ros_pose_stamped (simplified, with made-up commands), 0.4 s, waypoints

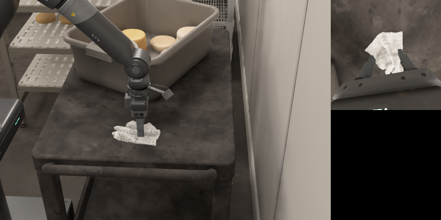R 599 14 858, 0 0 -100, 6 -100 0, 67. Camera 795 -1216 1781, -8 82 -57, 100 8 -2
pose: {position: {x: 0.5990, y: 0.0143, z: 0.8583}, orientation: {x: 1.000, y: 0.031, z: 0.000, w: 0.002}}
gripper: {position: 0.0672}

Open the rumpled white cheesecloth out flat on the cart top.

pose: {position: {x: 0.6030, y: 0.0154, z: 0.8317}, orientation: {x: 1.000, y: 0.031, z: 0.002, w: 0.002}}
gripper: {position: 0.1072}
